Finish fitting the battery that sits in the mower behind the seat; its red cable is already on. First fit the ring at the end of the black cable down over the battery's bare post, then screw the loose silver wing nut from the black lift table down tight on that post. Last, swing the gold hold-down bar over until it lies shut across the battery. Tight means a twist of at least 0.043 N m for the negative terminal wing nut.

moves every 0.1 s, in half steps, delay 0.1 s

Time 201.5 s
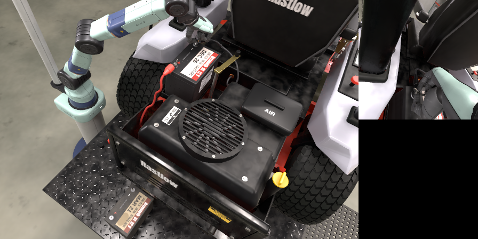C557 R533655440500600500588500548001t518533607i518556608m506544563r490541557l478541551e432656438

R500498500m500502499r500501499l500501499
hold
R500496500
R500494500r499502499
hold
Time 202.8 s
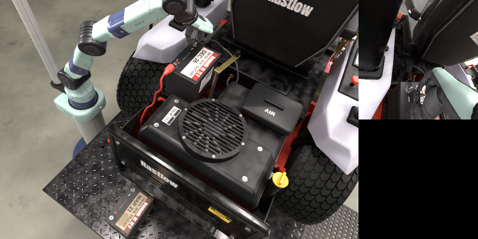C557 R532652432500600500592500539002t518534607i518556609m506545563r490543555l478542551e433657437

R494534459500520500500
R498538480498514500500
R498528496
R500514500500504500500
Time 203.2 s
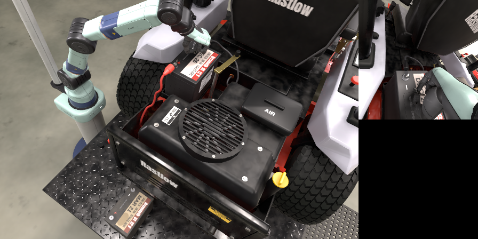C557 R531658427499600500596501529002t518533607i518556609m506545563r490543555l478542551e426654437

Rt499505497
R500500500
hold
hold
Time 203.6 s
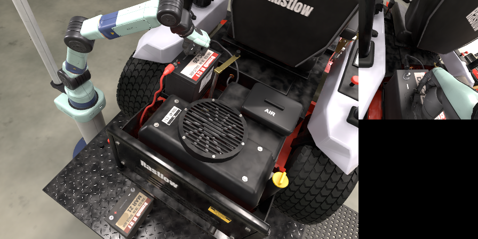C557 R531658427500600500596500529002t517534607i518557609m506545563r490543555l478542551e425653437

R500502500
R500504500
R500506500
R500506500
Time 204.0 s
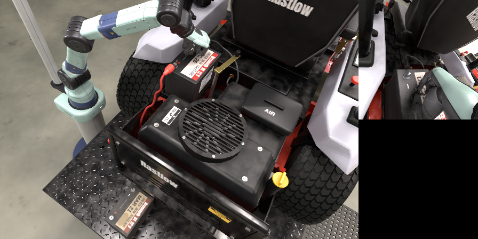C557 R531659426500600500596500529002t517534607i518557609m506545563r490543555l478542551e424653437

R502506500
R500500500
hold
hold
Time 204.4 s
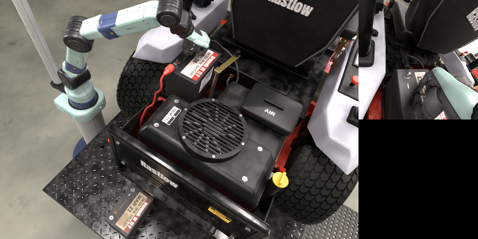C557 R531659426500600500596500529002t517534606i518557609m506545563r490543555l478542551e424653437

hold
hold
hold
Rt499504498i501495497
Rt500501499i501498499
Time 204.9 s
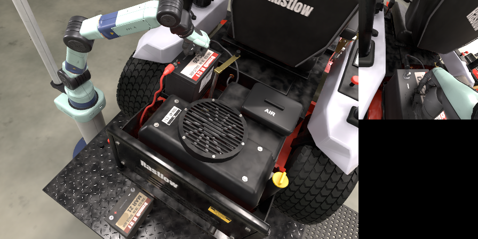C557 R531659426500600500596500529002t517534606i518557609m506545563r490543555l478542551e424653437

Rt500499500i500501500
Rt500496500i499503500
Rt500494501i499505500
Rt499488499i498516499m500499505r500498504l501498503
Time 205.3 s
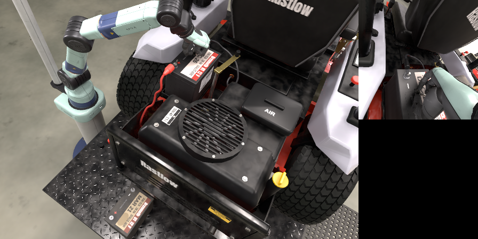C557 R531659426500600500596500529007t517530607i518560609m506545563r490543555l478542551e424653437

Rt499491500i498513499m500498507l500499503
Ri499509499m500498507r500498507l501498506
Rt500499500m500500506r500500504l500499503
Rm500500505r500500503l501498503
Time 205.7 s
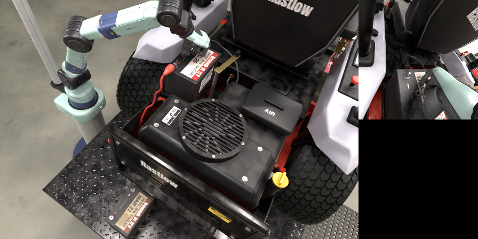C557 R531659426500600500596500529021t516521606i517572608m506543571r490541562l478540556e424653437

Rr500500502l501499503
Rr500500502
R502498500i500499500r500500502
R502488500r500500502l500500501
R500474502
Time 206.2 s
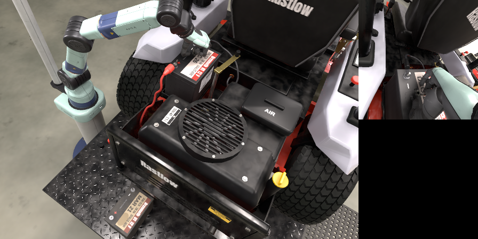C557 R531659426500600500596500529021t516522606i517572608m506543574r490541565l479539559e425653437

R497456506502506500500r500499501
R493446511504514500500
R492448521508524501500
R487458527510530501500
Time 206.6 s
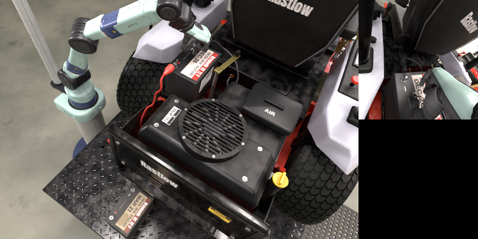C557 R530651428500600501597500524021t516522606i517572608m506543574r490540566l479539559e429655438

R489468529512532501500
R490474525510528501500
R495484516506518501500
hold
